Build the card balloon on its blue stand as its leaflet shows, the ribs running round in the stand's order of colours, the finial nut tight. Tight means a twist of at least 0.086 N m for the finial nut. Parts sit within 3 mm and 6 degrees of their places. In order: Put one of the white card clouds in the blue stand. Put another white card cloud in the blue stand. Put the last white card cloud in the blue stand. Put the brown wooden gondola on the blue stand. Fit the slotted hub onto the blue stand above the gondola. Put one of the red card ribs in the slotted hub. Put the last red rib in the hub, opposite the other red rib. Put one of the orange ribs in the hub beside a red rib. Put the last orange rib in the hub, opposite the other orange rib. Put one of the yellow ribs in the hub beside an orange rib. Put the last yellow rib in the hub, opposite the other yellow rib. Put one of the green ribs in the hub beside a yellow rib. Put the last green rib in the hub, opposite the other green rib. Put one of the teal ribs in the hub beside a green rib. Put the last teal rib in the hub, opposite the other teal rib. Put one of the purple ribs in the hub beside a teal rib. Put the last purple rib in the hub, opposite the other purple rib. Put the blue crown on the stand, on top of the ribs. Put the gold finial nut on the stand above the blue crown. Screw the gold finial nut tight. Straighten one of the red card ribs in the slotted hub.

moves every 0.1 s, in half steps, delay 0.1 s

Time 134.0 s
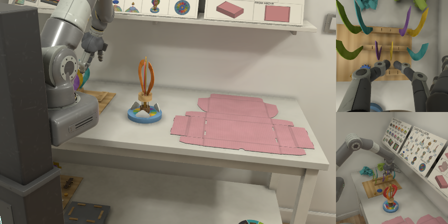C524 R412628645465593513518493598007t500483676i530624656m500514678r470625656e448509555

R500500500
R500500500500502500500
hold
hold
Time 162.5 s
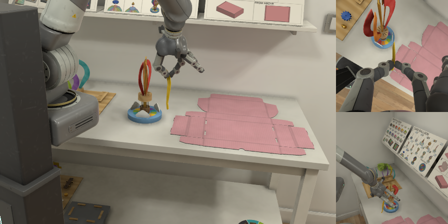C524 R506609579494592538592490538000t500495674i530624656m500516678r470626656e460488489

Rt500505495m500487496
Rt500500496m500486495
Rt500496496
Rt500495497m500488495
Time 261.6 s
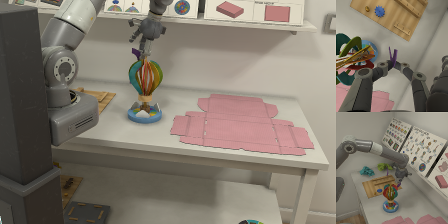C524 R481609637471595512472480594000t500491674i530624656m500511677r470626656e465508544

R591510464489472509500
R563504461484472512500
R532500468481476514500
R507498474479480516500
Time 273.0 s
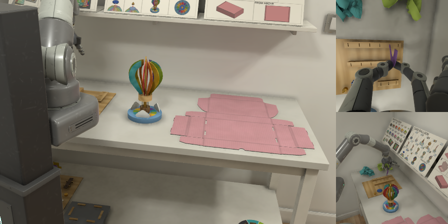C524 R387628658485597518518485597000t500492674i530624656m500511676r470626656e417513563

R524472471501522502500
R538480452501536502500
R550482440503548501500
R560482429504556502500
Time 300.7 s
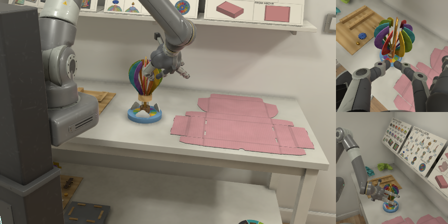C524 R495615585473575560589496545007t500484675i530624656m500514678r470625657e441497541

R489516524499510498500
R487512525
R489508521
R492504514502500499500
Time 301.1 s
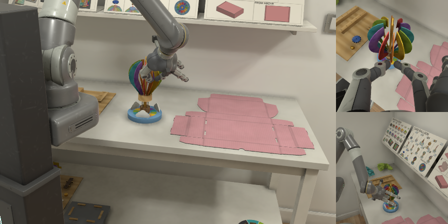C524 R493618590478575562592496539007t500484675i530624656m500514678r470625657e437498544

R495502508
hold
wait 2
R499500498
R496500498
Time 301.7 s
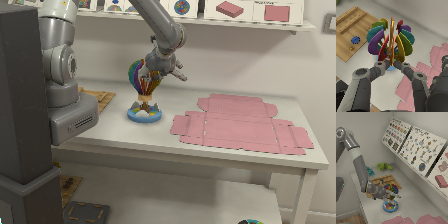C524 R492619592478575562592495538007t500484675i530624656m500514678r470625657e437498544

R494500499
R496500498
hold
R499500498
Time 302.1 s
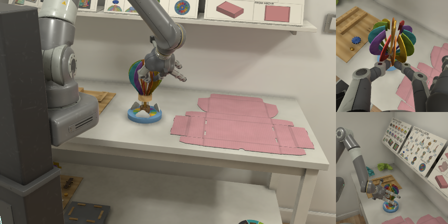C524 R491619591478575562592495538007t500484675i530624656m500514678r470625657e436498544

hold
hold
hold
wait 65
R509490480
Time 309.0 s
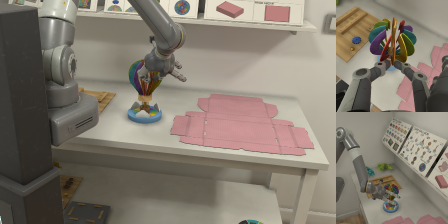C524 R491619591478575562592495538007t500484675i530624656m500514678r470625657e436498544

R518482465e509490485
R513486473
hold
hold
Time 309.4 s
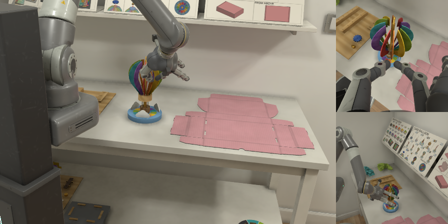C524 R494616586478575562592495538007t500484675i530624656m500514678r470625657e438496541

R500500500
Rt500499501m500501500
Rt500488505m500511504
Rt500469508m500535507
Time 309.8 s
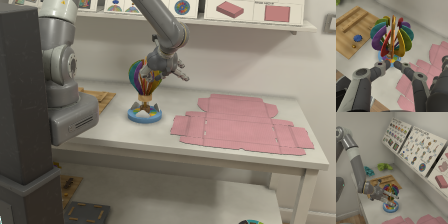C524 R494617586478575562592495538007t500484676i530624656m500514678r470625657e438496541

Rt500440504m500559503
Rt500435497m500562497
Rt500451493m500545493
Rt500473493
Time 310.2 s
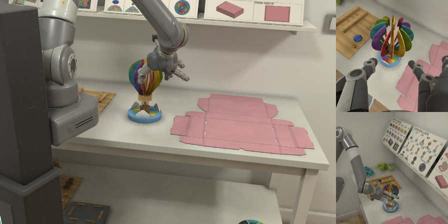C524 R494617586478575562592495538110t500435683i530624656m500568684r470625657e438496541

Rt500487495m500508497
hold
R497498499t500501499m500496500
R486488497493504497500t500511500m500488500
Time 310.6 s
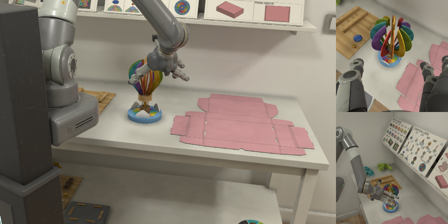C524 R494617586478575562592495538152t500409677i530624656m500590678r470625657e438496541

R473478495489506493500t500511500
R465472496487506491500t500510499m500490499e445462435
R467474497486508492500t500508499m500490499e457460416
R470474498486508492500t500507499m500489499e471460402
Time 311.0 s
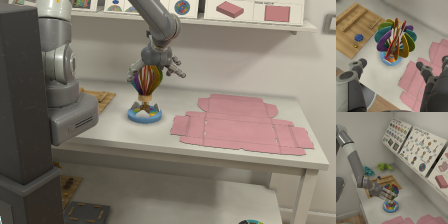C524 R489613585483580558593494535134t500420677i530624656m500577679r470625657e429491533

R467474497486506492500t500506500m500489500e486464391
R467478497486504492500t500507500m500488500e506472392
R471484502487504494500t500507500m500487501e520482405
R473490503488504496500t500508499m500488500e536490414
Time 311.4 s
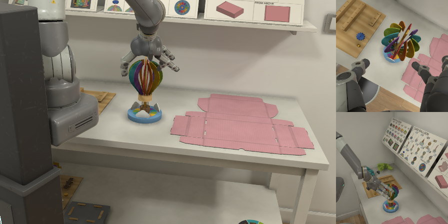C524 R482608584491586550595492531113t500427676i530624656m500564678r470625657e426483509

R472490504488504496500t500508500m500488500e544496420
R473488505491504496500t500509500m500488497e536500437
R471488506491504496500t500509500m500488491
R473488505488504496500t500510500m500491490
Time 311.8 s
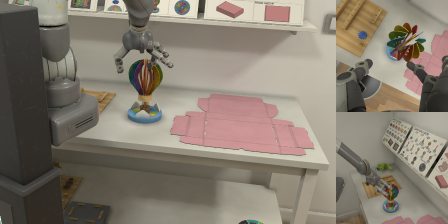C524 R476605585495590543595491529089t500436676i530624656m500549678r470625657e434482492

R472486504488504496500t500510500
R464490504488504496500t500510500m500498495
R443496507487504494500t500510495
R420500515483506492500t500512489m500499498
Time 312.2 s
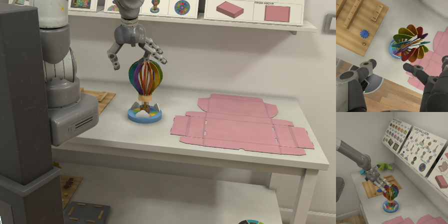C524 R469603586499594535596490527069t500447676i530624656m500539667r470625657e434482488

R405512518482508490500t500509493m500498499
R393532522486506490500t500506502i500499502m500490497r500497502
R391552526487504491500t500499500i500500501m500501500r500499500
R399570531488504496500t500502496m500501500
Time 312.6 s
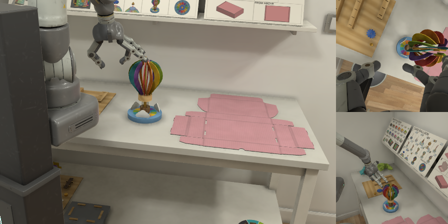C524 R449606590508597524596486523054t500458669i530625656m500536665r470624657e429481494

R413584538488504500500t500505496i500497503m500496499r500498502
R434590542489502505500t500500495i500499500m500502500r500502499
R451594545488500507500t500499497i500500499m500503501
R463596550488500510500t500498497i500502498
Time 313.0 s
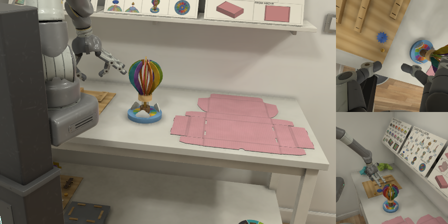C524 R430624597511598514597486522048t500462666i530623659m500533664r470623658e415485518

R470598554488500510500
R479590549490500511500
R485576540492500510500
R490556530495500508500
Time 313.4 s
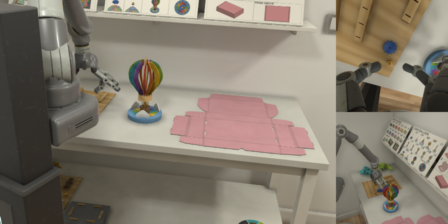C524 R422645608505600503597495523054t500460663i530625657m500538666r470625657e409499544

R495542522499498506500
R499530513
R500520504501500502500
R501508502
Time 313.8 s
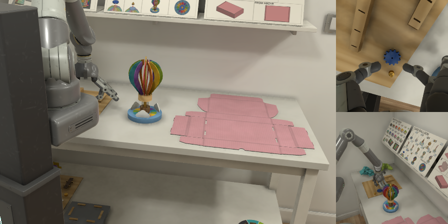C524 R420656612501600500597499525054t500460663i530625657m500538666r470625657e409507555

hold
hold
hold
hold
R501520502
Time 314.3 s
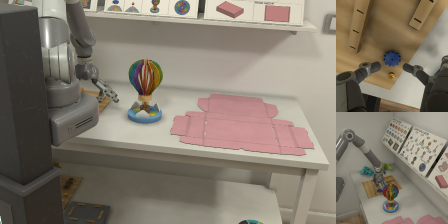C524 R420657613501600500597499524054t500460663i530625657m500538666r470625657e410507556

R503538501
R501538502
R500528500502500499500
R502518499
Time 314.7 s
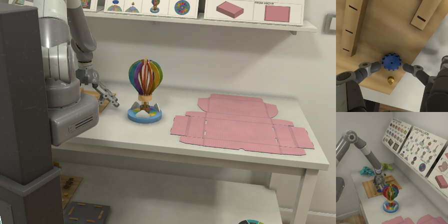C524 R420663613501600500597499524054t500460663i530625657m500538666r470625657e410511559

R502512499
hold
R500502500
hold
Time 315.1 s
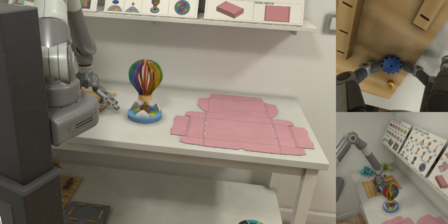C524 R420666613501600501597499524054t500460663i530625657m500538666r470625657e410513561

hold
R500502500
R500504500
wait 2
Rt500502498m500496495
Rt500505496m500495495
Rt500505496
R500502500t500503497m500496498
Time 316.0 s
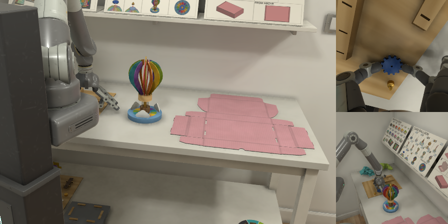C524 R420666613501600501597499524048t500463660i530625657m500534661r470625657e410513561

Rt500498502i500499501m500499500r500499501
R502502499t500499503i500494505m500496499r500496503
Ri500493506r500494505
R499504498t500504498i500493506m500495498r500494505
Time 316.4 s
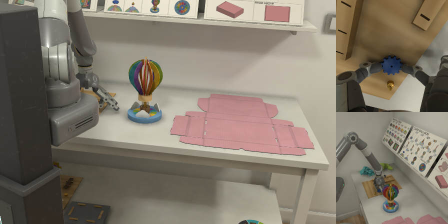C524 R420666613501600501597499524047t500463660i530622659m500533661r470622659e410513561

Rt500504496i500492506m500495498r500492506
Ri500493505r500492506
Rt500503498r500493505
Ri500495503r500494504
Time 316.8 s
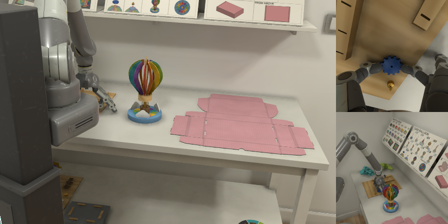C524 R420666613501600501597499524045t500464658i530613666m500532659r470614666e410513561

Ri500496503
hold
hold
R500502500
R500500500
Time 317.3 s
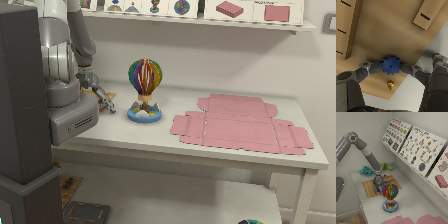C524 R420666613501600501597499524045t500464658i530609669m500532659r470609669e410513561

R500496500
R500492500
R502488499t500503499i500499500m500495498r500497502
R502482499t500504499i500497501m500494498r500494503
R500474500i500495503m500493498r500493504
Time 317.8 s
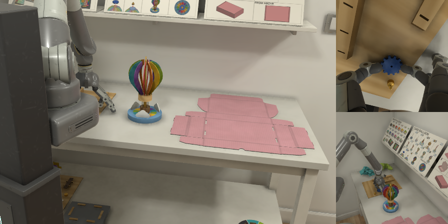C524 R420665613501600501597499524045t500464658i530608670m500532660r470609669e410512561

R504448495501502497500t500505499i500492504r500493504
R510422489500502493500i500492504r500493504
R515408486499502491500
R518406484499502491500i500495503m500492497r500495502
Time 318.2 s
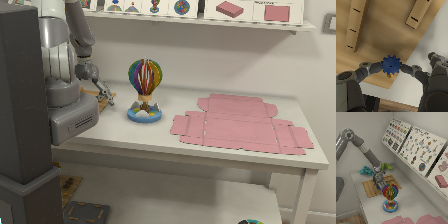C524 R421654612503600501597496523045t500464658i530600673m500532660r470600674e408505553

R519404486500502488500
R520404483500502488500
R523406483498502489500
R529408486498502489500
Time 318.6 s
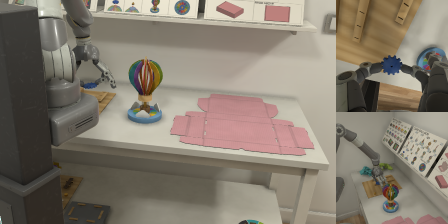C524 R426633608511599502597489522045t500464659i530596676m500532660r470595676e407495537

R539410487496502490500
R551416487
R565426487
R578438489498500501500
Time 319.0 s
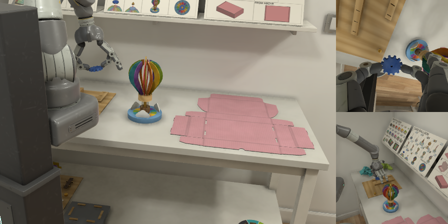C524 R434613605516599501597484521045t500464659i530595676m500532660r470595676e412488524

R585450492499500506500
R590458493498500508500
R592468496499500510500
R591476502499498510500
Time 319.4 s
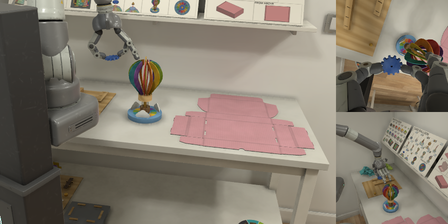C524 R452601603512599501597488521045t500464659i530595676m500532660r470595676e419485519

R579484502499498510500
R563490503499498510500
R546496502500498507500
R532496501500498504500
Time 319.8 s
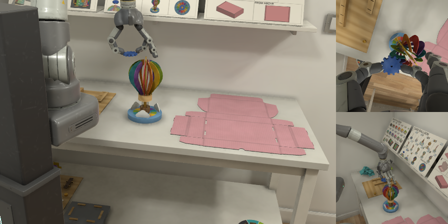C524 R469597603504600500597496522045t500464659i530595676m500532660r470595676e424487524

R522498501499500503500
R514498500
R507500500500500500500
hold
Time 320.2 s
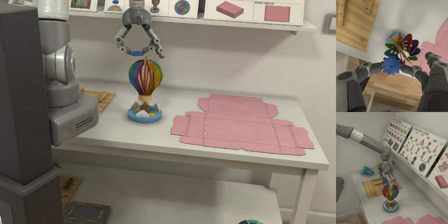C524 R475597604501600500597499523045t500464659i530595676m500532660r470595676e426488527

hold
R518502510
R537504517502500499500
R538506519
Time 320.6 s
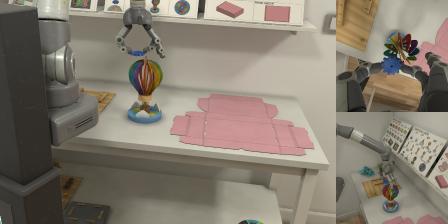C524 R477597604501600500597499523045t500464659i530595676m500532660r470595676e426489528

R530504514502500499500
R521502511
R514502508
R507504503502500499500
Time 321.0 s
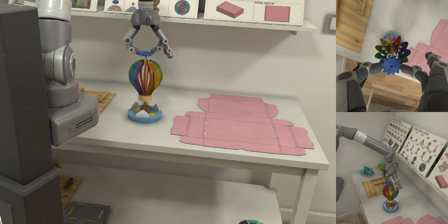C524 R483598608501600501597498523045t500464659i530595676m500532660r470595676e429491533

R502506499
R499504498
R500504500
hold
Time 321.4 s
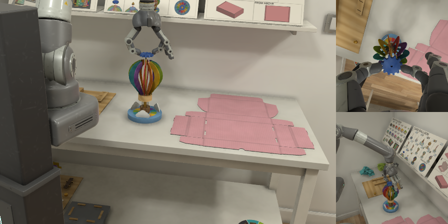C524 R484599608502600502597498523045t500464659i530595676m500532660r470595676e429491534

hold
hold
R499502503498498501500
R498504504
R498504504498498501500
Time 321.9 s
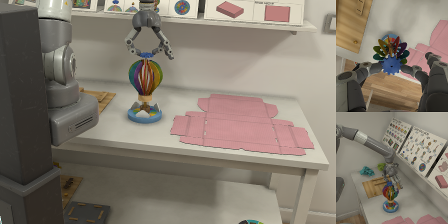C524 R484599608502600501597498524045t500464659i530595676m500532660r470595676e429492535

R498502501
R500504500
hold
R500504500
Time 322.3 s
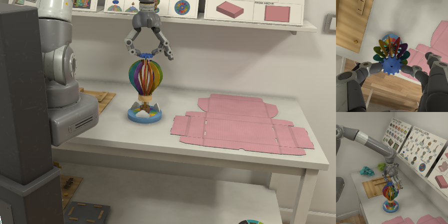C524 R484600609501600501597499525045t500464659i530595676m500532660r470595676e429492536

R500504500
hold
hold
hold
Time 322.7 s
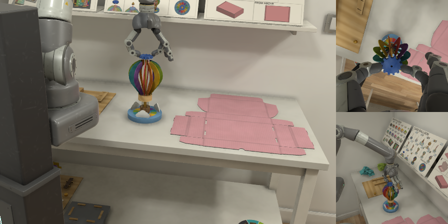C524 R484601609501600500597499525045t500464659i530595676m500532660r470595676e429492536

R500502500
R500504500
R500504500
hold
R499502498
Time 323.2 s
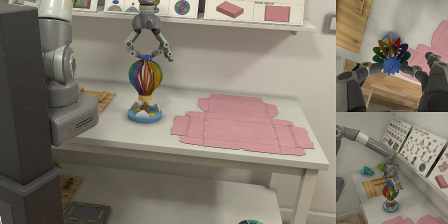C524 R484602609501600500597499525045t500464659i530595676m500532660r470595676e429493536

hold
R500500500
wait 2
R500504500
R500510500
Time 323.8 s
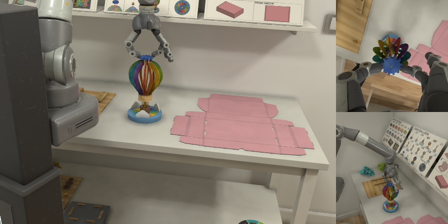C524 R484602609501600501597499525045t500464659i530595676m500532660r470595676e429493536

R500510500
R500506500
hold
hold
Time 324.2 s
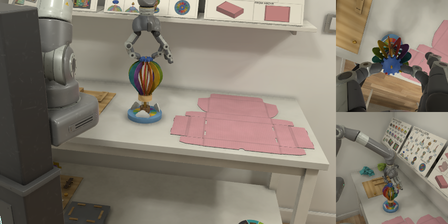C524 R484604609501600501597499525045t500464659i530595676m500532660r470595676e429493537

Rt500502499m500496498
Rt500501500m500499500
Rt500499502m500502500
Rt500497505m500503502
R502502499t500496507m500505504
Rt500494507m500504504
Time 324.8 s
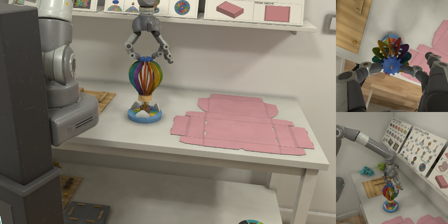C524 R484604609501600501597499525047t500463660i530595676m500533660r470595676e429493537

Rt500494505m500503503
Rt500497502m500501501
Rt500501498i500513493m500501503r500513493
Rt500503497i500520488m500501503r500517491
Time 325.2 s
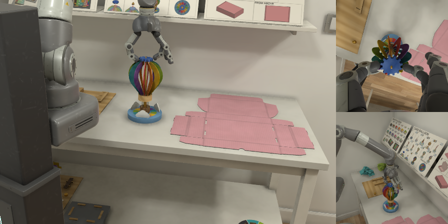C524 R484604609501600501597499525058t500456668i530595676m500538664r470595676e429493537

Ri500522486r500517490
Ri500515489r500515490
Ri500511492r500513490
Rr500510492
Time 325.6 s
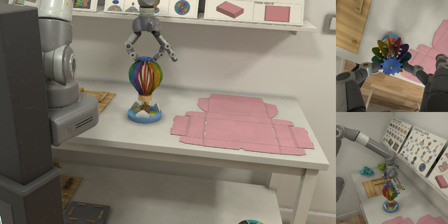C524 R484604609501600501597499525057t500459665i530617663m500539667r470614665e429493537

R500498500i500504496r500506495
Ri500502498
R500498500
R500498500
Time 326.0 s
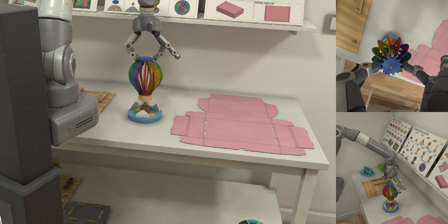C524 R484604609501600501597499525056t500459665i530623658m500539667r470624657e429493537

R500496500
hold
hold
hold
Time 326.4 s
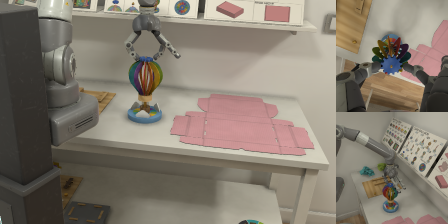C524 R484603609501600501597499525056t500459665i530624657m500539667r470625657e429493537

R499478498t500507494m500492493
R497456499t500512493m500488493
R491454501500498500500m500489494
R483464503499496498500m500493498
